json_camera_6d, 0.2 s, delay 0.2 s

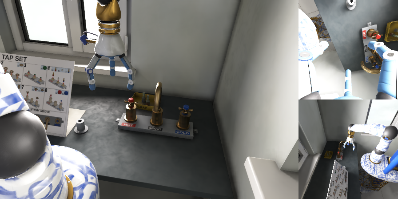R -118 -59 632, -5 85 52, 80 -28 53, 111, tips 0 -63 147, 55 32 146, -55 31 146. Base. Camera 564, 6 -85 -52
{"arm": {"position": [-0.118, -0.059, 0.632], "rotation": [-0.599, -0.440, 0.670, 0.799, -0.275, 0.534], "gripper": 0.111, "thumb": [0.000, -0.063, 0.147], "index": [0.055, 0.032, 0.146], "middle": [-0.055, 0.031, 0.146]}, "base": [0.000, 0.000, 0.000]}

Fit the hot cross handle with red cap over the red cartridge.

{"done": true}
